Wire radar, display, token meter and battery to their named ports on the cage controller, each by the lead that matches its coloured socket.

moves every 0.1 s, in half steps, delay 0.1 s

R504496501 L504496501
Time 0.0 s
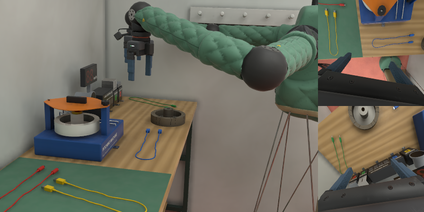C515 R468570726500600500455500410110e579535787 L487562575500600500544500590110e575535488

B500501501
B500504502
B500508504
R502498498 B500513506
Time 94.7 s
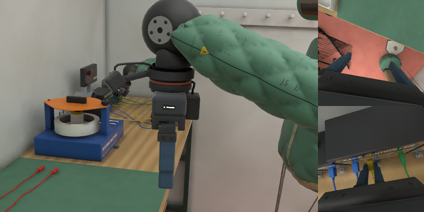C515 R438631730449586509517500599016e587549725 L509562386500600500503500600110e620551344

R484498503
R480498504
R477498505e468496486
R500500502500500500500e491500496
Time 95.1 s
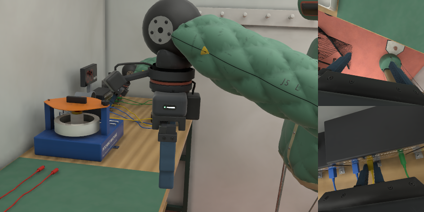C515 R438631730451587508516500599015e586549724 L510562386500600500503500600110e620550344

R500500500501500504500e498508500
Re500506500
hold
hold
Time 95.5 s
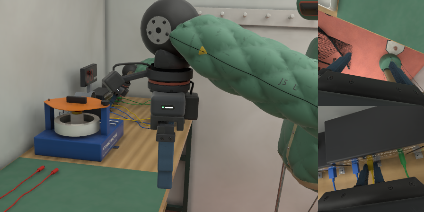C515 R438631730450586509517500599015e587549725 L509562386500600500503500600110e620550344

hold
R495498497499500504500
hold
hold
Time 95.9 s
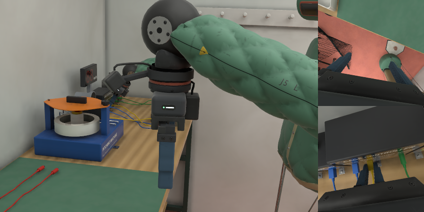C515 R438631730449585509517500599015e588549725 L509562386500600500503500600110e620551344

R502498500500500500500
hold
hold
hold
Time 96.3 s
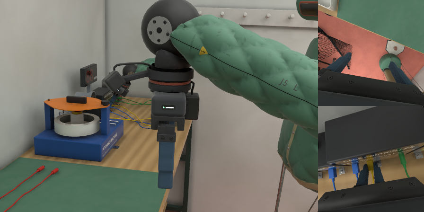C515 R438631730449586509517500599015e588549725 L509562386500600500503500600110e620551344

R502496500
hold
hold
hold
R502496500500500500515
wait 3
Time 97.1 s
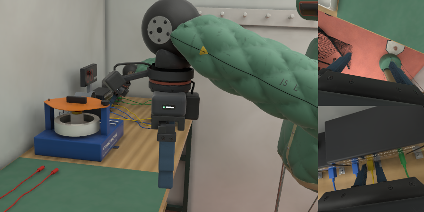C515 R438631730449586509517500599031e588549725 L509562386500600500503500600110e621551344

hold
R508486498500500502500
R518468496
R535450480500504502500
R550438456500508500500
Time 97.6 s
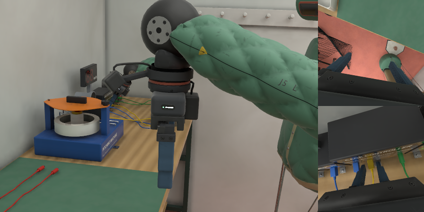C515 R440627729448585509517500599030e593548727 L509562387500600500503500600110e621551344

R560440428500514500500
R563450402500518498500
R562464390500522498500e517490504
R561470384500524498503e506484501
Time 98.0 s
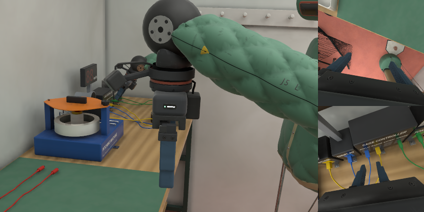C515 R452616713450585514527500596030e603547730 L510562386500600500503500600110e621551344

R561472378500524498500e498484498
R558474381500524498500e482484494
R557476379500524498500e474482491
R555478375498524498500e458478485
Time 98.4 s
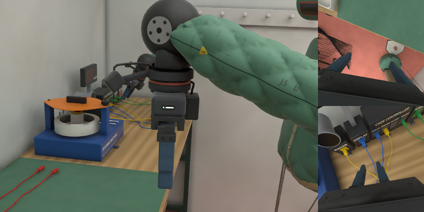C515 R462611691453585522542500591030e603545730 L509562386500600500503500600110e620551344

R549480377498524498500e442474478
R545482371500526498500e426468471
R540486373500524498500e411462460
R534488368500524498500
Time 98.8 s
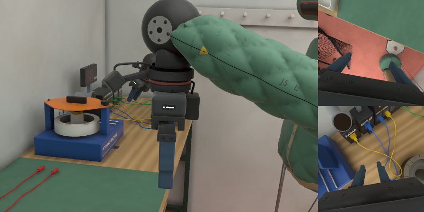C515 R473607665457586530558500582033e594540727 L509562386500600500503500600110e620551344

R527490369500526498500
R522494368500526498503e380464430
R514496366498524498500e375462417
R508500367498524498500e375468407
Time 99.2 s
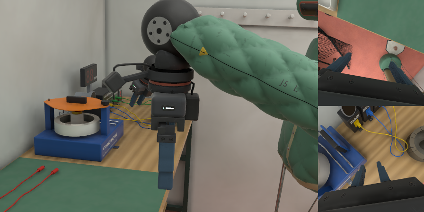C515 R478605637464586537572500570033e573533716 L509562386500600500503500600110e620551344

R498504369500526500500e373478397
R492506369500526500500e375484386
R482510373498524498500e384492382
R475510375498524498500e391502378
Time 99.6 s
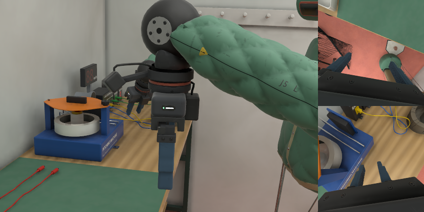C515 R477607606473586543584500553036e542526689 L509562386500600500503500600110e620551344

R465514379498524500500e398508371
R455518379500526500500
R444522385500526500500
R435524391498526500500
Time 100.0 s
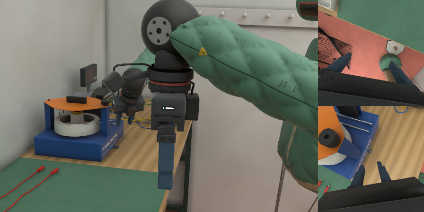C515 R468610579482586547593499537036e523528663 L509562386500600500503500600110e620551344

R427526399498524502500
R416528408498524502503e440540366
R408530416498524500500e448542366
R401532421498524500500
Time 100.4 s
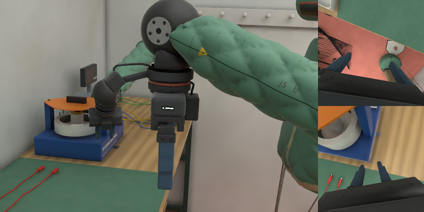C515 R454616560490586549598499521036e513534644 L509562386500600500503500600110e620551344

R398534426500524502500
R397536431500524502500
R404532437498520502500
R414526445498518502500
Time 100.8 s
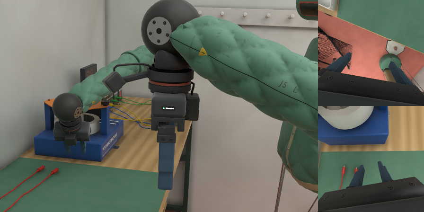C515 R430625542501586550600498501039e505547610 L509562386500600500503500600110e620551344

R431518458499514504500
R453512471501510504500
R473504490
hold
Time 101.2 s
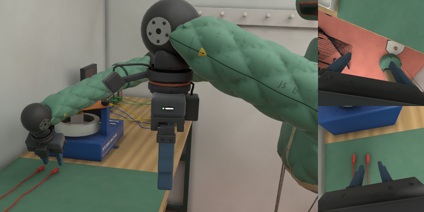C515 R417629532505586550600499491039e504554592 L509562386500600500503500600110e620551344

R499496506498500502500
hold
R501496504500500500497
R500502508500502500500
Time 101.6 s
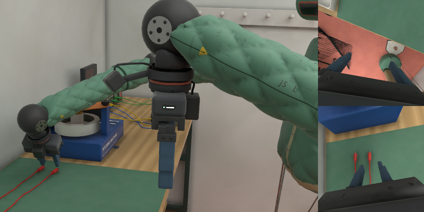C515 R417629532505587550600500490039e504553592 L509562386500600500503500600110e620551344

R502508518500504500493
R503514530500506500500
R503520540500508500497
R503526540500510500500
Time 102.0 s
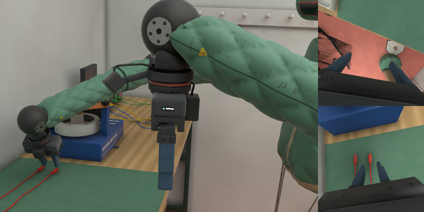C515 R416632536506587550599500487029e504555596 L509562386500600500503500600110e620551344

R503528530500508500500
R502528520
R502524510500502500500
R503516503
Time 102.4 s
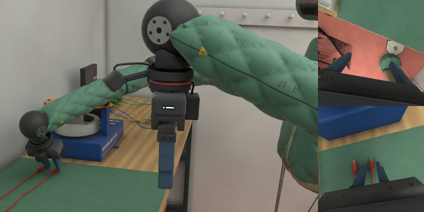C515 R416638542509587549598500483029e504558598 L509562386500600500503500600110e621551344

R504508501
R505504503
R503500503
hold
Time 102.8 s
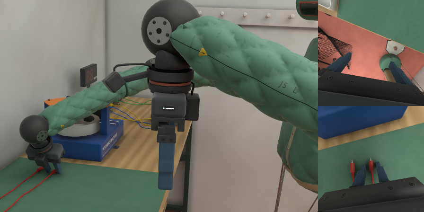C515 R416641542509587549598500482029e504560597 L509562386500600500503500600110e620551344

R502496502500500500470
hold
hold
hold
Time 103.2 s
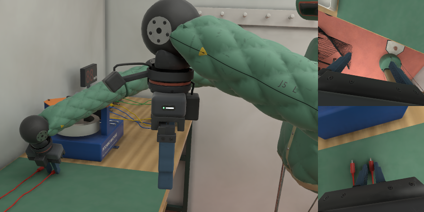C515 R416640542509586549598500482012e504560597 L509562386500600500503500600110e620551344

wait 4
R505496503
R505496505
R505496505
hold
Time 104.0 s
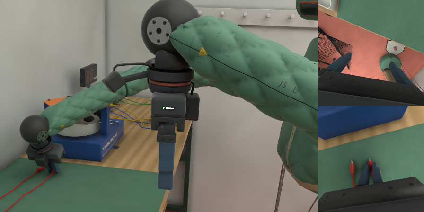C515 R417640542509586549598500482011e504560598 L509562386500600500503500600110e620551344

hold
hold
R502474502
R507450505
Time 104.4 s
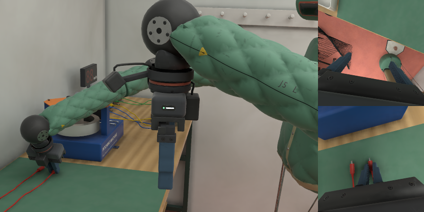C515 R417639542509586549598500482011e504559598 L509562386500600500503500600110e621551344

R535430519498494500500
R569424534498488500500
R594426547498486500500
R608434552498484498500
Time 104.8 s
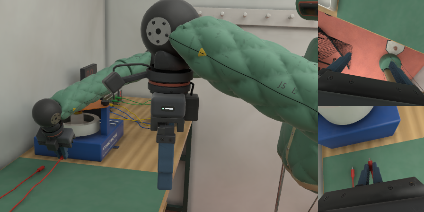C515 R426626547505587549599501488011e504550611 L509562386500600500503500600110e620551344

R616440554498482498500
R615444557498480498500e531452604
R613444567498480498500
R605448579497480497500
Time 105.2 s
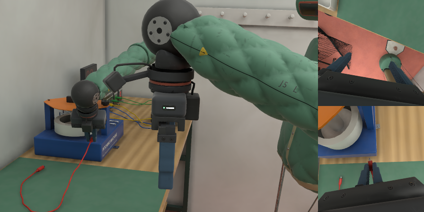C515 R452613560497588548600501504011e513535643 L509562386500600500503500600110e621551344

R597452596497478497500
R585456608498478498500
R575460617500478498500e566478613
R565464621500480498500e573482611
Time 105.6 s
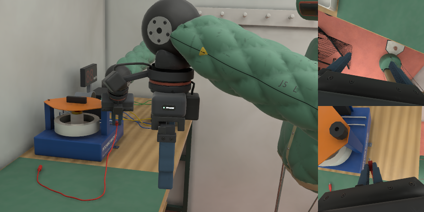C515 R468605578491589545598501518011e523530663 L509562386500600500503500600110e620551344

R558466624500480498500e582490611
R553470630500478498500e593498615
R548470633500478500500e600502611
R542470636500480500500e607508606
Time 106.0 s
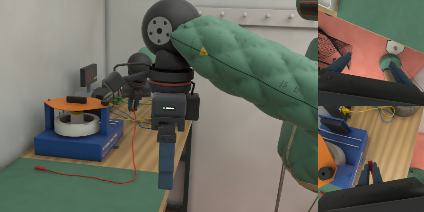C515 R480599604485589543594500533011e542526688 L509562386500600500503500600110e620551344

R538472635500480500500e612516598
R533476632500480500500e614522590
R531478632502480500500e616528583
R530478637502482500500e621534576
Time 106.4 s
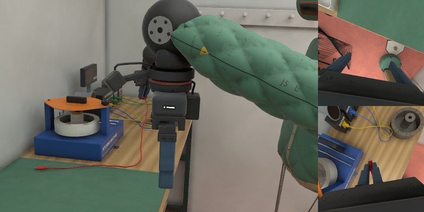C515 R487593632478589540588500547011e567529711 L510562386500600500503500600110e621551344

R526478638500482500500e623540567
R524478638500480500500e623544559
R522482638500480500500e619548550
R520484637502480502500e611552539
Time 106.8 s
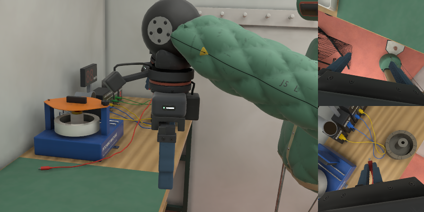C515 R492589661473589537581500559011e596538727 L510562386500600500503500600110e620551344

R518488637502480502500e607548530
R516492638500480500500
R512494641500480500500
R510496641502480502500
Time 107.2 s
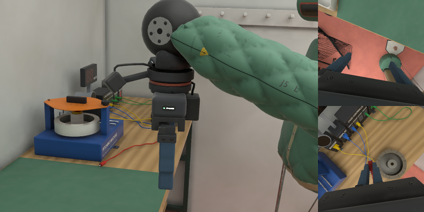C515 R496587690468589532571500571011e620549734 L509562386500600500503500600110e620551344

R506502638502478502500
R502508639500478502500
R495512638500478502500
R491520635502478502500
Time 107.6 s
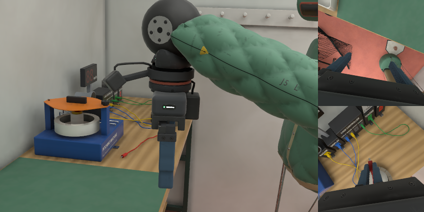C515 R497589719462589527559501581011e637558735 L510562386500600500503500600110e620551344

R482528633502478502500
R475538628503478503500
R465546618503478503500
R457556612501478504500
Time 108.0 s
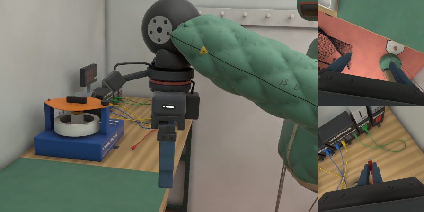C515 R492596747457588521545500589011e642560735 L509562387500600500503500600110e620551344

R447568606501480504500
R442574599503480503500e428476497
R436576592503480503500e410468493 Le497490503
R434574590501482504500
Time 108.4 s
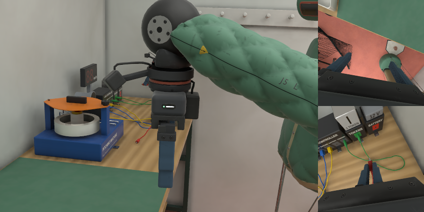C515 R479614772453587514529501596011e628556735 L509562387500600500503500600110e620550344

R431572589501482504500
R428572581503482503500
R427554559503488503500
R434536533502494502500
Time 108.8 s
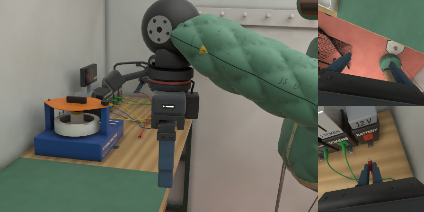C515 R465629790449586508518501598011e604554731 L509562387500600500503500600110e620551344

R453516510
R475504499
R491496496
hold
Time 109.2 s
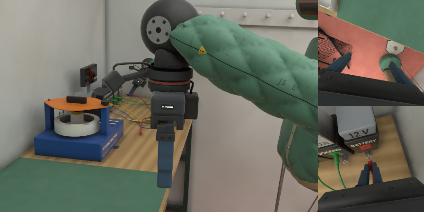C515 R459631792449586509517500599011e596555728 L509562387500600500503500600110e620551344

hold
hold
hold
hold
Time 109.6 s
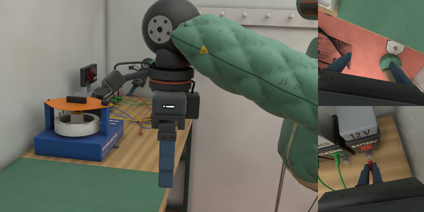C515 R458632792449586509517500599011e594556728 L509562387500600500503500600110e621551344

R501494496
R501492494
hold
Re482496494
hold
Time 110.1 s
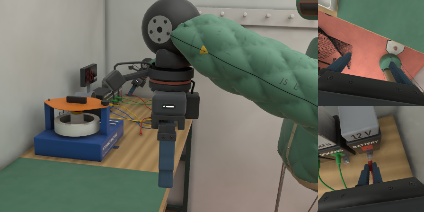C515 R458631792449586509517500599011e595555728 L509562387500600500503500600110e621551344

hold
hold
hold
R500494498
R494494499
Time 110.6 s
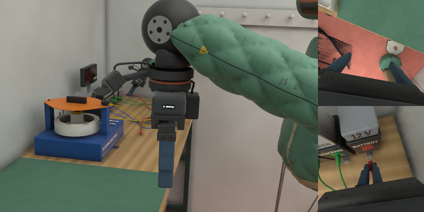C515 R458631792449586509517500599011e594555728 L509562387500600500503500600110e621550344

R492494500
R489494498
R491494498
R492494500
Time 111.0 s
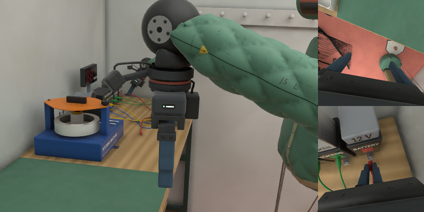C515 R456631792449586509517500599011e592555727 L509562387500600500503500600110e621550344

R492494502
R490494500
R489494498
R490494500
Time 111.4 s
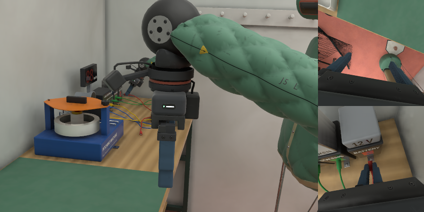C515 R453631792449586509517500599011e588555726 L509562387500600500503500600110e621550344

R492494500
R492494500
R492494500
R492494500
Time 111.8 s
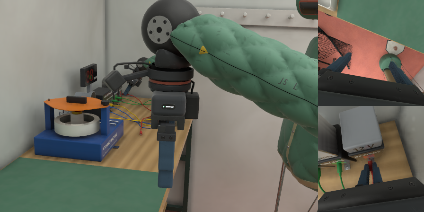C515 R451631793449586509517500599011e584556724 L509562387500600500503500600110e621551344

R492494500
R490494500
R490494500
R488494501
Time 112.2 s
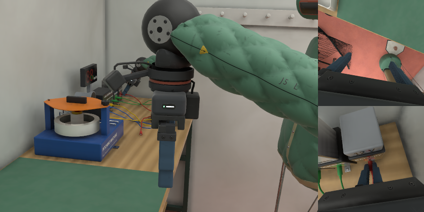C515 R449631793450586508517500599011e582557723 L509562387500600500503500600110e621550344

R486496501
R484496501
R484496501
R478496503
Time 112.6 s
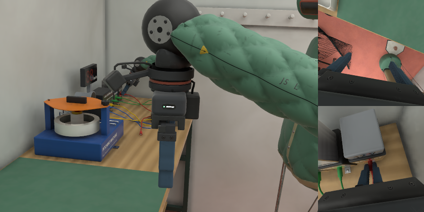C515 R448631793451587508517500599011e579557721 L510562387500600500503500600110e620550344

R476496503
R500498498501500504500
hold
R504498499
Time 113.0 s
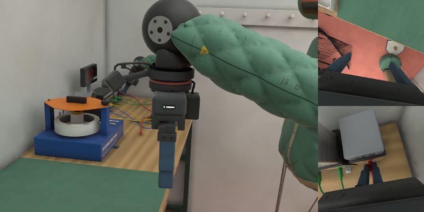C515 R448631793452587508517501599011e577558720 L509562387500600500503500600110e620550344

hold
R497498495500500502500
hold
R497496495501500504500
